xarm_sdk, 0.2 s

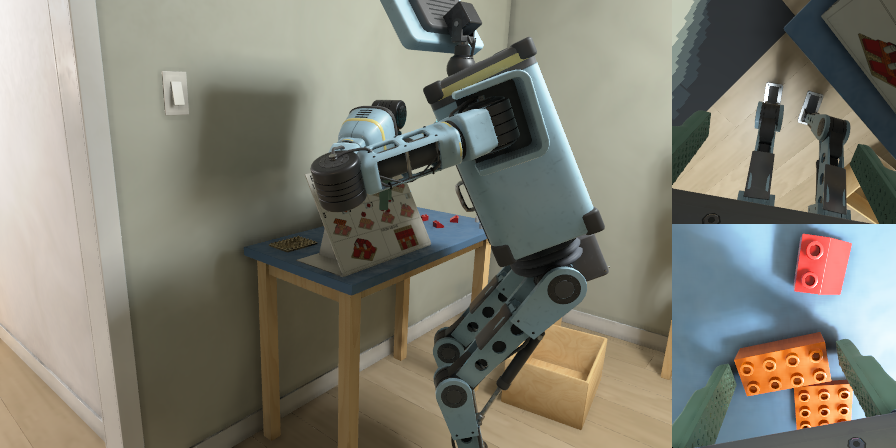R 290 -479 20, 1 0 -100, -97 -26 -1, 80. L 279 107 228, 0 0 -100, 0 -100 0, 110. Base. Camera 193 1333 492, 16 -95 -26, -99 -17 1
right.set_servo_cartesian([289.6, -479.0, 20.4, -179.3, -0.3, -75.0])
right.set_gripper_position(615)
left.set_servo_cartesian([279.5, 106.8, 227.6, 180.0, 0.1, 0.0])
left.set_gripper_position(850)
base.move(0.0, 0.0, 0.0)

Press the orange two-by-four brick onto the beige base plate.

right.set_servo_cartesian([289.6, -479.1, 20.5, -179.3, -0.3, -75.0])
right.set_gripper_position(306)
